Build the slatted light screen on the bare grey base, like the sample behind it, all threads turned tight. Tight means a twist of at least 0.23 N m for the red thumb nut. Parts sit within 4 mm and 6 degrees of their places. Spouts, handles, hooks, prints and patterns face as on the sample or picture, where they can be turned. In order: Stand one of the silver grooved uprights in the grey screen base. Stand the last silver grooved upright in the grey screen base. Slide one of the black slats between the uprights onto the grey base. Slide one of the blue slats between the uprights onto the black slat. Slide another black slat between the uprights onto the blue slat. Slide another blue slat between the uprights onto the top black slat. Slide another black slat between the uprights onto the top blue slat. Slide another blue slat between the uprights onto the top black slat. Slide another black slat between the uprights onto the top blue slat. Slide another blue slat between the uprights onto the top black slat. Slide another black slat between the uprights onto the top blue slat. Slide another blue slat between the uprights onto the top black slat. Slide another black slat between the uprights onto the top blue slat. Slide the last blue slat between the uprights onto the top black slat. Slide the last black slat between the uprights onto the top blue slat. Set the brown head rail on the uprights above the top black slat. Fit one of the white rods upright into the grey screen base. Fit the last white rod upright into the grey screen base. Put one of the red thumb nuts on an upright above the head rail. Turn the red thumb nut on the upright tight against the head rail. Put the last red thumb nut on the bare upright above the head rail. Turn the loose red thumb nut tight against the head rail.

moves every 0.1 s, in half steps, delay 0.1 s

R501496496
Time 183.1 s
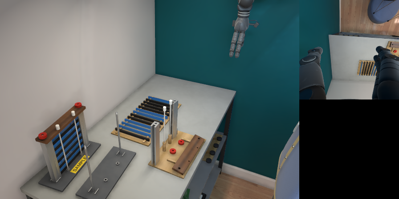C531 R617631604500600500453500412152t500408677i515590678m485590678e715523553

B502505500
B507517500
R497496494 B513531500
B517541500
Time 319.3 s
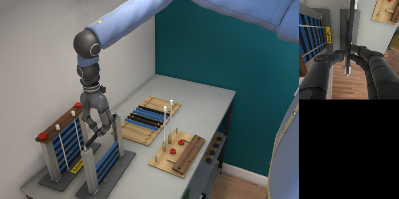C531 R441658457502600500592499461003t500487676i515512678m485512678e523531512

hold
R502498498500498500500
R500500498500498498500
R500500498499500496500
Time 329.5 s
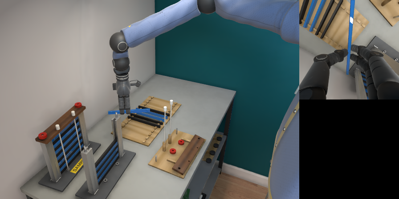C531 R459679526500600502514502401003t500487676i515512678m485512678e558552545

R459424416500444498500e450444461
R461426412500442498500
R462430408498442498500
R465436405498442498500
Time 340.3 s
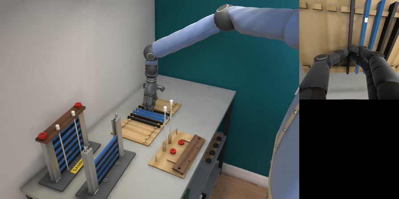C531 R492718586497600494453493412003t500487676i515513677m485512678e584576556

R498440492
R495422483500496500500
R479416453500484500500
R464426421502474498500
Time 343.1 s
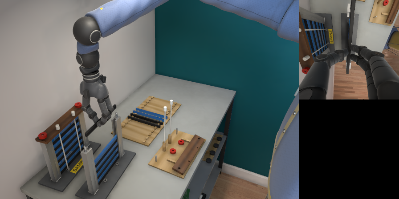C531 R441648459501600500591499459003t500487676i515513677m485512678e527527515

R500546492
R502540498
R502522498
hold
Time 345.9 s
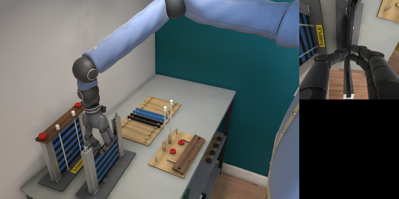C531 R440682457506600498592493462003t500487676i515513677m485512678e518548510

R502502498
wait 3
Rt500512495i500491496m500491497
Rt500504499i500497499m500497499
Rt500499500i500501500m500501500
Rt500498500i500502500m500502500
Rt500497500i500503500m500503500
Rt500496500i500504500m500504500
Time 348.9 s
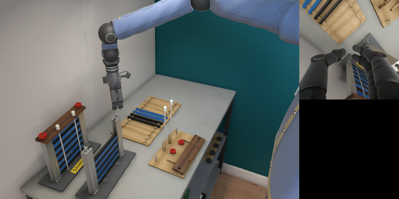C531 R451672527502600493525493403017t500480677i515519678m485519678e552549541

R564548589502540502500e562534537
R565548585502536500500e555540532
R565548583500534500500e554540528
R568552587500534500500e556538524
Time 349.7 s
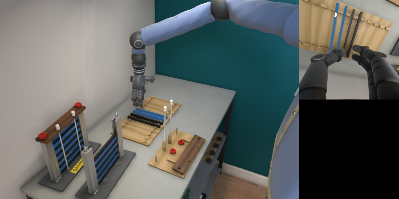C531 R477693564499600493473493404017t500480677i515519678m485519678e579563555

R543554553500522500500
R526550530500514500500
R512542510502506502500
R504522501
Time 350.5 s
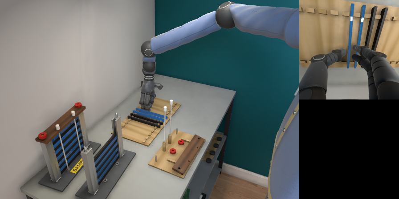C531 R489710579497600494453493412017t500480677i515519678m485519678e585573557

R499510496t500505498i500496498m500497499
R500520498t500502500i500498500m500498500
R502522498t500506498i500496499m500496499
R501518496t500510496i500492497m500492497
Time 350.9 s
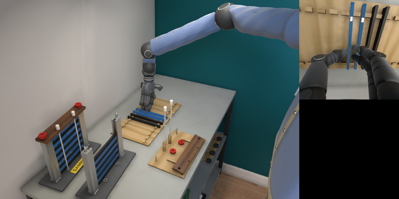C531 R489713579497600494453493412012t500482676i515517677m485517677e584575556

R501516496t500499501i500501501m500500501
R502514498i500503501
Rt500493503i500505502m500504502
Rt500496502i500503501m500502501
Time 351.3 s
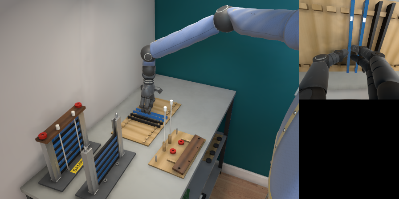C531 R489717579497600494453493412008t500485676i515515677m485515678e583577555

Rt500499501m500503501
R501500496i500504502m500503501
Rt500505499i500499501m500498500
Rt500507499i500497500m500496500
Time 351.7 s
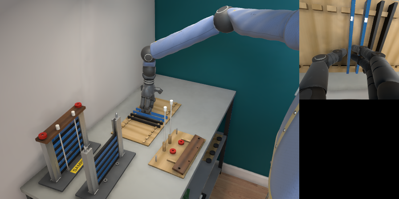C531 R489717579497600494453493412011t500482677i515515678m485515678e583577555

Ri500496500
Rt500501499i500501500m500501500
Rt500507497i500496498m500496498
Rt500513494i500491496m500491496
Rt500517492i500488495m500488495
hold
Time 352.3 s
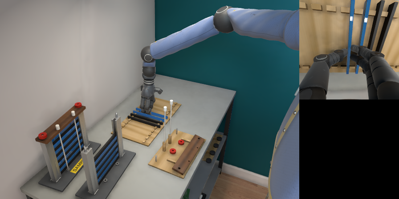C531 R489718579497600494453493412005t500486676i515513677m485513677e583577555

hold
R502482498
R501464496e494482501
R498436490500496500500
R492416479500490500500
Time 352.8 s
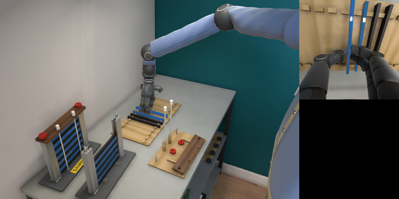C531 R489713579497600494453493412003t500487676i515512677m485512677e584575556

R478416449502472500500
R462424418502454498500
R452430401502444498500e448454484
R450432398502442498500
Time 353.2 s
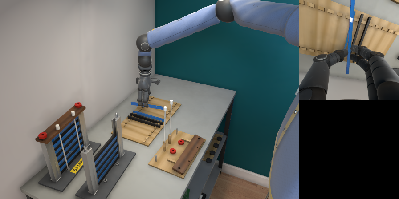C531 R483697567498600494476494403003t500487676i515512677m485512677e583565557

R452434397502446498500
R454434397500450498500
R456434399500454500500e449462477
R456434399500460500500e444460472
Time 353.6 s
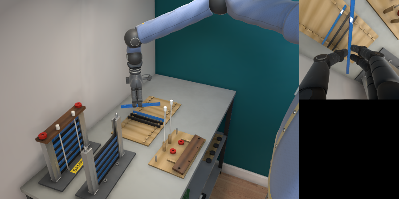C531 R473683546501600496515495401003t500487676i515512677m485512677e573555553

R454436397500466500500e443464470
R454436399500472500500e441468467
R454434399502476500500e440468465
R454436399502480500500e440472463
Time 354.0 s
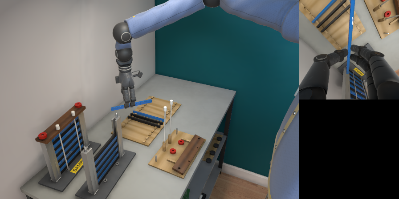C531 R463670524501600497538497408003t500487676i515512677m485512677e563546547

R454438397500480500500e439470459
R456438399500480500500e438460453
R457440394500478500500e432442442
R459444392500474500500e433440438
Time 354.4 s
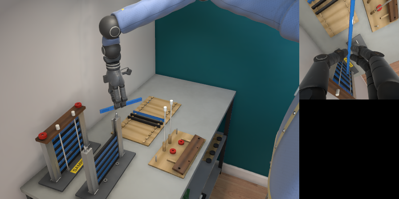C531 R453657503501600498552498414003t500487676i515512677m485512677e551538539

R462452387500466500500
R467462384500458500500
R473470379500452500500
R477478380500448502500
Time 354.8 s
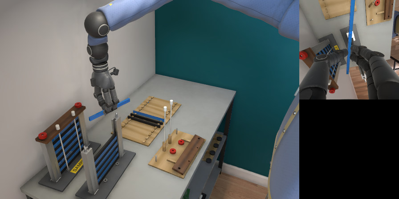C531 R445648479502600499573498432003t500487676i515512677m485512677e537527526

R481492394500452502500e448484441
R485506413500460500500
R491526445500476500500
R497544472500488500500
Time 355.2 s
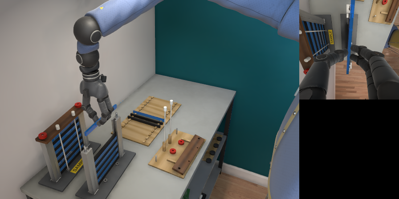C531 R441648458502600500591499459003t500487676i515512677m485512677e526523513

R500548492
R502540498
R502522498
R501506496
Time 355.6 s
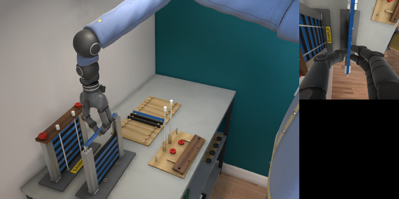C531 R441658457502600500592498461003t500487676i515512677m485512677e523529511

hold
hold
R502500498
R500504498500500498500
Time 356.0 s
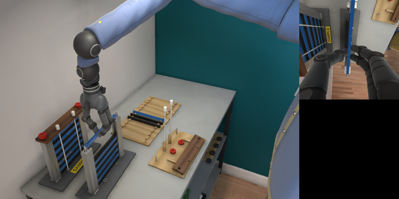C531 R441658456502600500592499461003t500487676i515512677m485512677e523530511

R500508498
R499510496
R501514496
R504520497
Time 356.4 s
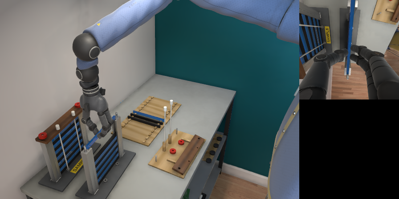C531 R440661456503600500592497461003t500487676i515512677m485512677e522531511

R502540498
R502558498
R501560496e484538489
R502552498e486530489
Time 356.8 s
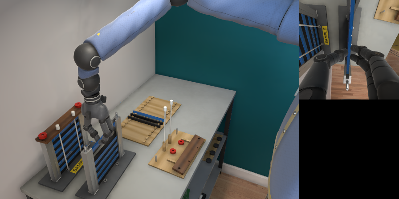C531 R441671456503600500592497461003t500487676i515512677m485512677e521537510

R500534498e491528494
R502522498
R504510497
hold
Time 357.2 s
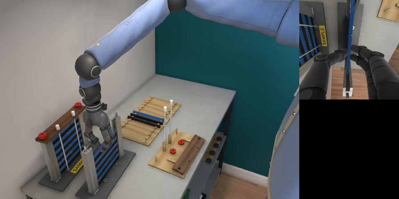C531 R440678456503600500592497461003t500487676i515512677m485512677e519542509

hold
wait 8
Rt500511495i500491497m500491497
Rt500504499i500497499m500497499
Rt500499500i500501500m500501500
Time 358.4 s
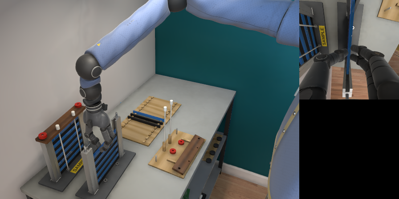C531 R441678456503600500592498461003t500487676i515512677m485512677e519542510

Rt500498500i500502500m500502500
Rt500497500i500503500m500503500
Ri500503500m500503500
Rt500498500
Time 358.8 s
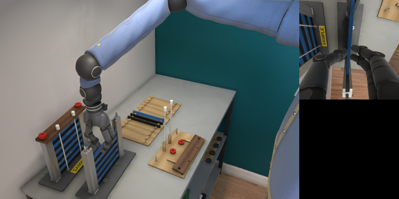C531 R441678456503600500592498461008t500484676i515515677m485514677e519542510

Rt500498500i500502500m500502500
R500492498t500498500m500502501
R500474498t500498500i500502501
R500452500m500502501
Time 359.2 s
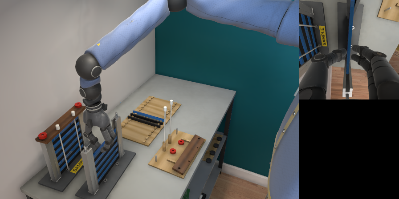C531 R440678457503600500592498461014t500481676i515517677m485518678e519542510

R503432516500502500500t500499500m500501500
R503420536500506500500
R501424567502510500500
R501438591502514500500e539466535
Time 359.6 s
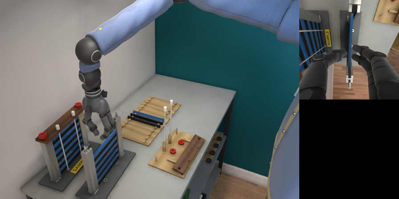C531 R441663462502600500591498459016t500480676i515519678m485519678e523534513

R504450607500520502500e547474544
R511462610500524502500
R521482608502530502500
R529502608502536502500
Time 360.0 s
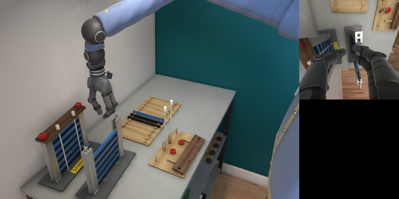C531 R442654486501600500584499445016t500480676i515519678m485519678e534528523

R536524601502542502500e550528549
R543540598502546502500e550534547
R546548591502546502500
R548552591502546502500
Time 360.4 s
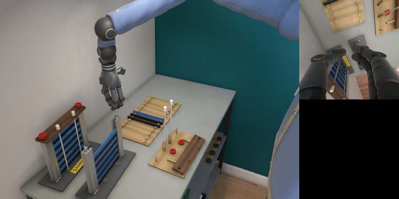C531 R450661508500600501562501422016t500480676i515519678m485519678e545532534

R548558589502550502500
R547560585502552500500
R547564583502554500500e541550531
R546566581502556502500
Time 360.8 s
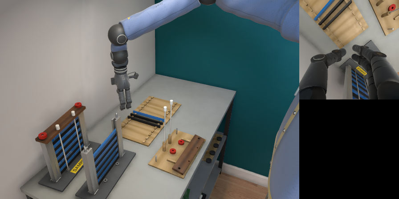C531 R459672525500600501534501406016t500480676i515519678m485519678e557543543

R548572578502558502500
R547574574502560500500
R545574573502562500500
R542576569502560502500e523558514
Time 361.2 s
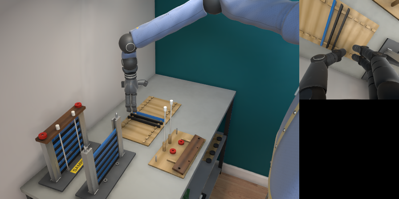C531 R470690545501600502486502401016t500480676i515519678m485519678e565554549

R537574556502548502500e518556509
R528566537502534502500e507552503
R516554519502520500500
R507542507502510502500
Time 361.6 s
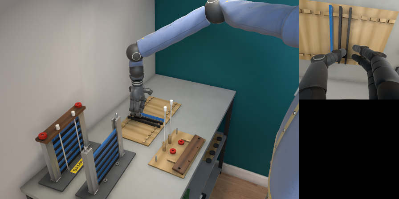C531 R477706556502600502455503411016t500480676i515519678m485519678e570565551

R502524500
hold
hold
hold
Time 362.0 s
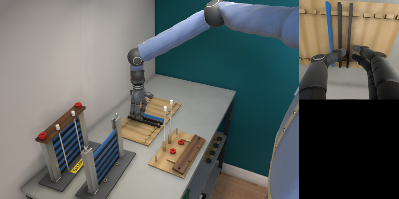C531 R477710557501600503452503412016t500480676i515519678m485519678e570569551

R502508498
R502522498t500504499i500496499m500497499
R502524498t500502500i500498500m500498500
R499518496t500506498i500495498m500496498
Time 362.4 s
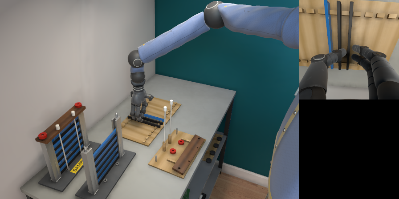C531 R477713557501600503452503412015t500481676i515518678m485518678e570571551

R499514496t500499500i500501500m500501500
R501514496t500499501i500501501m500500501
R502508498i500502501
Rt500499501
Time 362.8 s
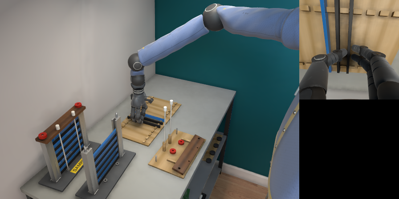C531 R477717557501600503453503412012t500483676i515516678m485517677e569573550

hold
hold
Rt500498501
Rt500503501i500496500m500495500
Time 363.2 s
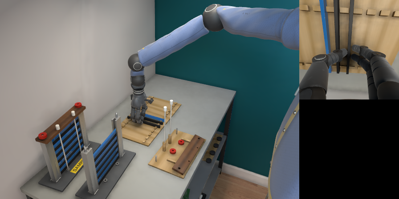C531 R477718557501600503453503412011t500483676i515517678m485517678e569574550

Rt500504500i500495500
Rt500505500i500495500m500494500
Rt500500499i500495500m500499500
Rt500505498i500497499m500496498
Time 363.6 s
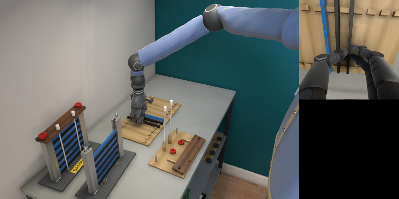C531 R477718557501600503453503412006t500485677i515513679m485513679e569574550

Rt500511495i500493497m500491496
Rt500518492i500489494m500487494
Rt500518492i500488494m500486494
hold
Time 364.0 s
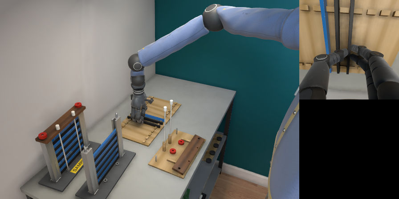C531 R477718557501600503453503412003t500487676i515512678m485512678e569574550

hold
R501482496
R499464496
R499440494500498500500
R495420487500492498500e498458502
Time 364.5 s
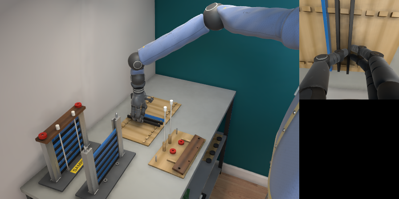C531 R477716557501600503453503412003t500487676i515512678m485512678e570572550

R481408465500476498500e487448496
R466406439498460498500e471446489
R461410424498450498500e465446486
R459410422498446500500e464442481
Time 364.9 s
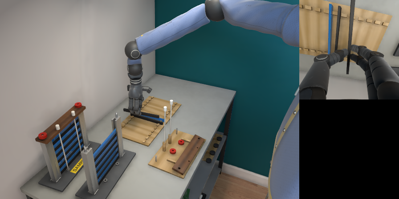C531 R473697550501600503468503405003t500487676i515512678m485512678e569561551

R458412421500446500500
R458412421498446498500
R457412417498444498500
R459422412498444498500
